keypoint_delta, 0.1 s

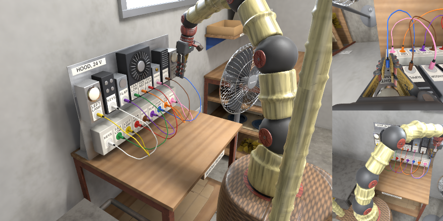R 59 445 1256, -16 98 11, -59 -1 -81, 11. Camera 679, -2 47 88, 100 4 0

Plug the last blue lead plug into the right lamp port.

R495500504493499491506499509
